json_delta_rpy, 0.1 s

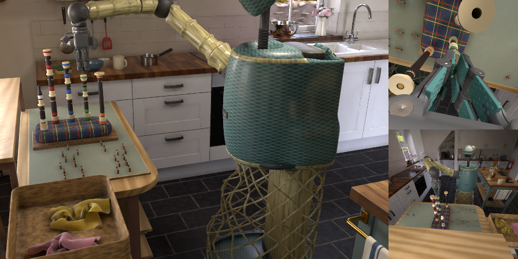R 772 -279 324, 0 0 -100, 10 -99 0, 7. Base. Camera 724 1599 741, -22 -91 -36, -97 23 1

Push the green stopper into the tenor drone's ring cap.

{"arm": {"position": {"x": 0.7, "y": -0.4, "z": -5.2}, "grip": 0.00}}
